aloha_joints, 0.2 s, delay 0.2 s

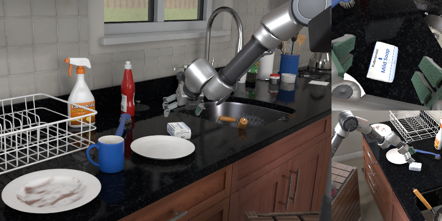R joints -47 29 111 -91 27 -61, 825 362 107, 72 11 -68, 15 -99 0, 106. Camera -555 592 498, 95 -12 -27, -12 -99 3
[-0.818, 0.502, 1.938, -1.581, 0.468, -1.072, 0.95]

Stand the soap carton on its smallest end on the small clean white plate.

[-0.764, 0.584, 1.926, -1.753, 0.424, -0.926, 0.95]
